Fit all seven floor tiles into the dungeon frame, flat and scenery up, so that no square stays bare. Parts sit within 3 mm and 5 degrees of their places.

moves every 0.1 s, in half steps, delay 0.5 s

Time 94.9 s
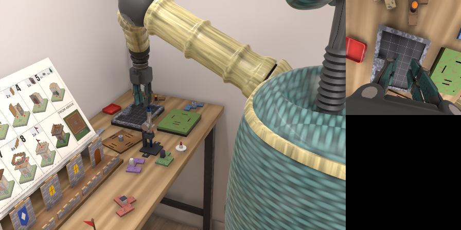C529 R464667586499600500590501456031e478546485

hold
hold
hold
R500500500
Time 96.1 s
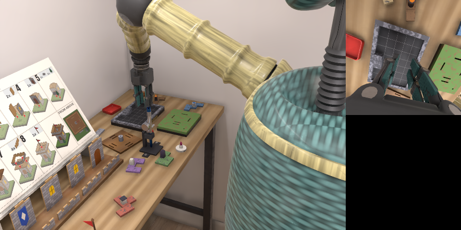C529 R465667584500600500590500456031e477545482

R500522500500502500494
R501512498
R501506498
hold
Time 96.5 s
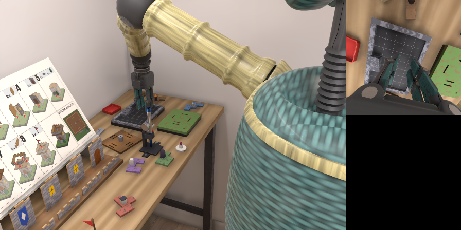C529 R466672584500600500590500456031e477547484

R498500499500500500485
hold
hold
hold
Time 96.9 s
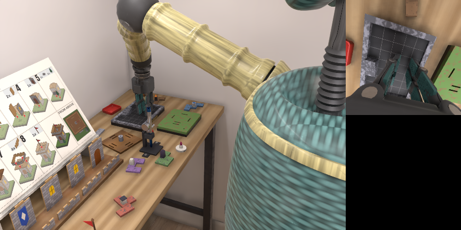C529 R466677584500600500590500456025e476550486

hold
hold
R501498498500500500521
hold
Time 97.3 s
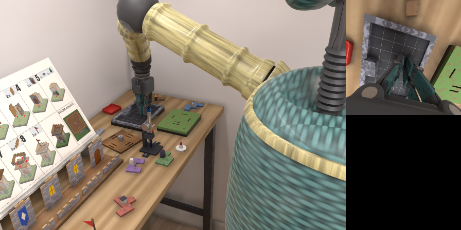C529 R466677584500600500590500456010e476550486

hold
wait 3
R500488500
R500478500
R500468497
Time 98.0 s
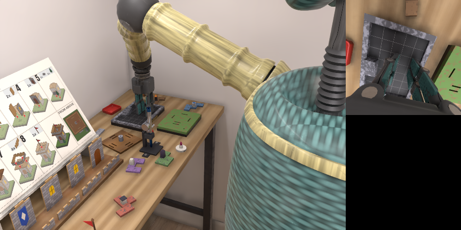C529 R466677584500600499590500456031e476550486

R500464497
R500466500e498488486
R500474500e497492488
R500486500e501494496
hold
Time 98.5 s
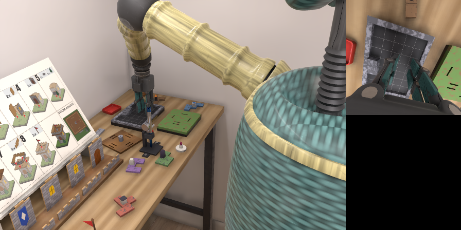C529 R466673584500600499590500456031e477548485

hold
hold
hold
R500510497
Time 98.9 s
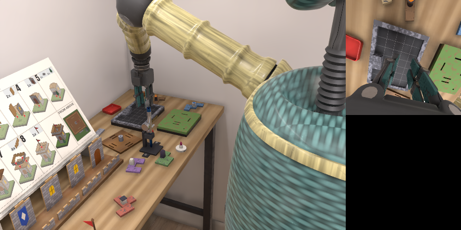C529 R466667584500600500590500456031e477545483

R500520497
R500530500
R500532500
R501528498
R500520500502500501494
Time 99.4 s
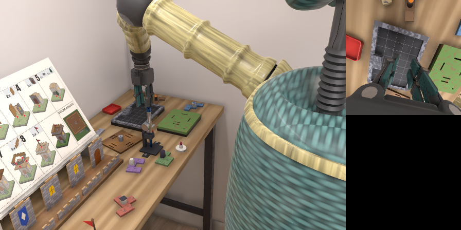C529 R466667585500600499590500456031e477545483

R500512500
R500506497
hold
hold
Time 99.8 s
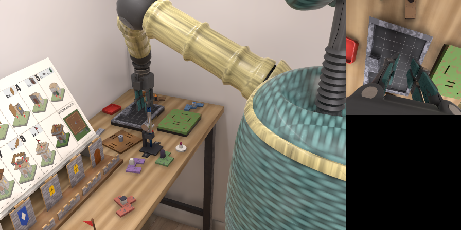C529 R466673584500600499590500456031e476548485

R500498500501500498485
hold
hold
hold
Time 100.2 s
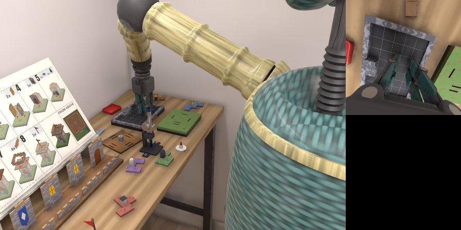C529 R466676584499600500590500456025e476550486

hold
hold
R501500498500500500521
hold
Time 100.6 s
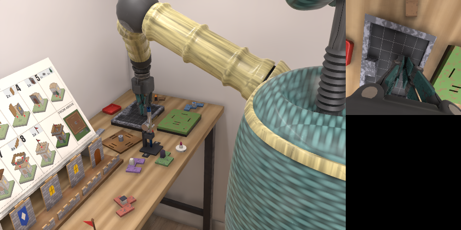C529 R466677584500600500590500456010e476550485

hold
hold
hold
hold
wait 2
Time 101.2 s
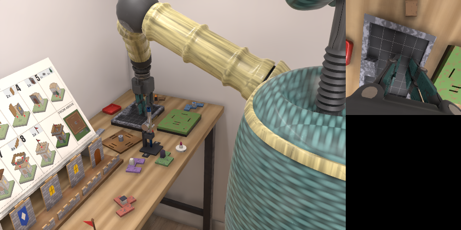C529 R466677584500600500590500456030e476550485

R498488499
R498476499
R501468498
R501464498e501484488
R500466500e502486491
R500474500e502488494
R500486500e501494496
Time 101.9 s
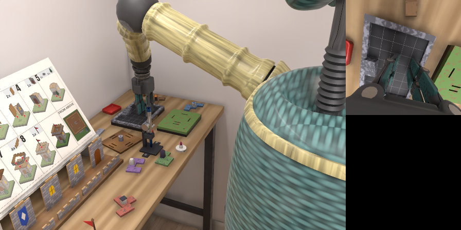C529 R466676584500600500590500456030e476550485

hold
hold
hold
hold
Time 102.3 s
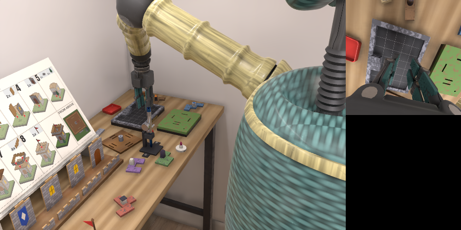C529 R466668584500600500590500456030e477545483

R500508497
R498518496500498500500
R498528499
R498532499
R500528500
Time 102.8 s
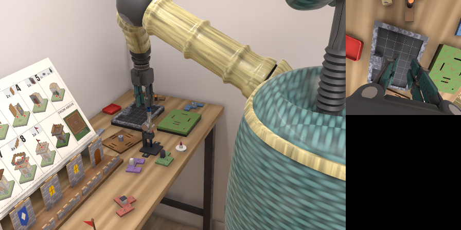C529 R466667584500600500590500456030e477545482

R500520500500500500494
R500512497
R500506497
hold
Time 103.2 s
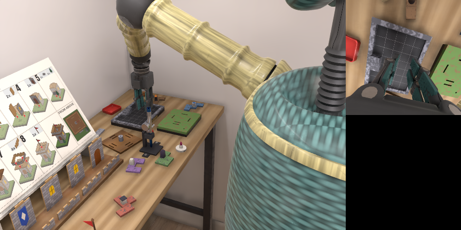C529 R466672584500600500590500456031e476547484

R500500500500500500485
hold
hold
hold
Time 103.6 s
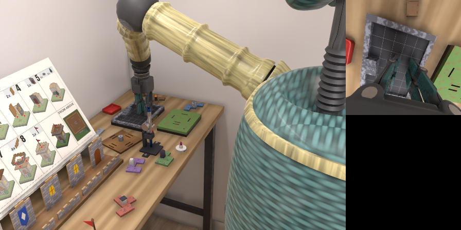C529 R465676584500600500590500456025e476550485

hold
hold
R501498498500500500521
hold
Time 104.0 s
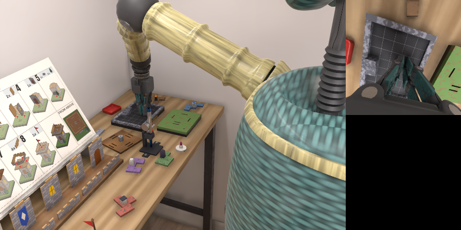C529 R465676584500600500590500456009e476550485

hold
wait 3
R498488499e498498493
R498478499e499492492
R501468498e502484491
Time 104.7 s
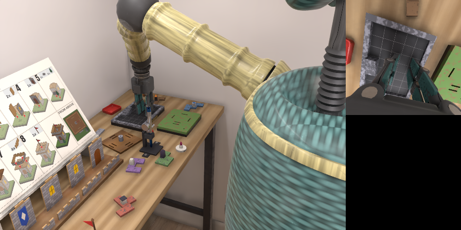C529 R466676584500600500590500456030e476550485

R501464498e505480491
R500466500e505482491
R500474500e503488492
R500486500e501494496
hold
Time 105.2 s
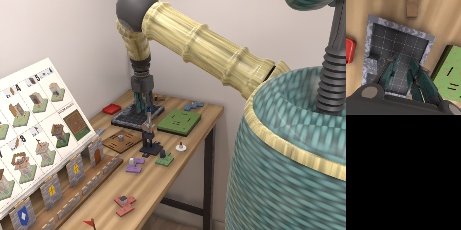C529 R465674584500600500590500457030e476549484

hold
hold
hold
R500498500500498500500
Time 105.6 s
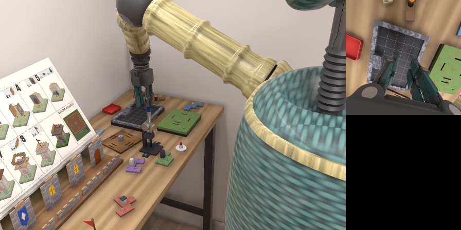C529 R466667584500600500590500457030e477545482

R502500507500494500500
R505502522500482500500
R508502539500470500500
R511504557499454502500
R514504572499440502500e540516569
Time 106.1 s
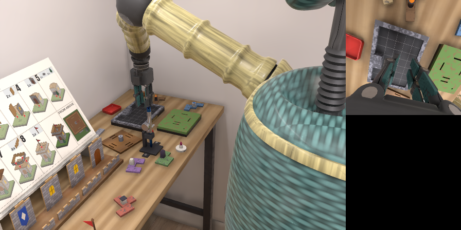C529 R466667584500600500590500457030e477545482

R517504585502432501500
R518504588502430501500
R517502585500432500500
R517502579500436500500
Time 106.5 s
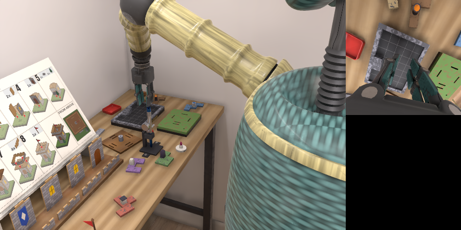C529 R467667589501600500595499469030e479546487

R513504564502448501500e536530554
R508504545502464501500e526524535
R504500524502478501500e517514524
R503498510502490501500e508504509
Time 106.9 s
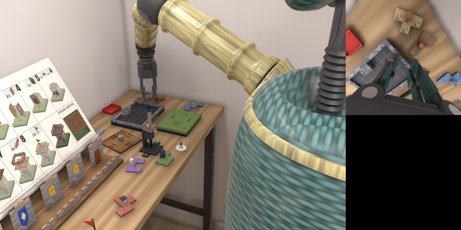C529 R471668609500600499597500524030e493552508

R500498503e502500501
R500500500500500500500e500502500
hold
R500498497
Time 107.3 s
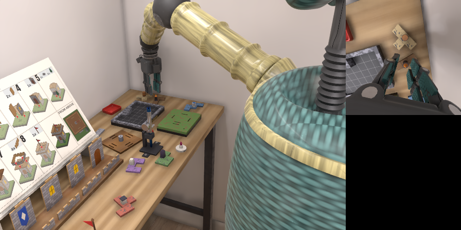C529 R473669621501600500584500555030e498557517

hold
hold
hold
hold
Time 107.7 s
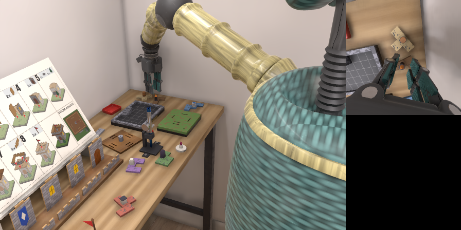C529 R474669623500600500581500559030e500558518

R501508498
R502518497
R501528498
R500530500
